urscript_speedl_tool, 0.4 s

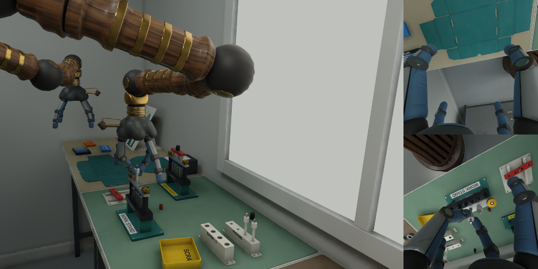R -201 332 997, 0 100 0, 67 0 74, 9, tips 0 -13 178, 116 0 177, 0 15 177, -116 0 177. L -610 280 1529, 0 100 0, 88 0 -48, 195, tips 0 110 179, 110 0 179, 0 -110 179, -110 0 179. Camera 520, 1 20 98, 100 -4 0

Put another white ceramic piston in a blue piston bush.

speedl(in_tool([0.001, 0.002, 0.062, 0.00, 0.00, 0.00]), a=5) # right
rq_move(255) # right
set_thumb([0.000, 0.000, 0.000]) # right
set_index([0.000, 0.000, 0.000]) # right
set_middle([0.000, 0.000, 0.000]) # right
set_ring([0.000, 0.000, 0.000]) # right
speedl(in_tool([0.000, 0.000, 0.000, 0.00, 0.00, 0.00]), a=5) # left
rq_move(0) # left
set_thumb([0.000, 0.000, 0.000]) # left
set_index([0.000, 0.000, 0.000]) # left
set_middle([0.000, 0.000, 0.000]) # left
set_ring([0.000, 0.000, 0.000]) # left
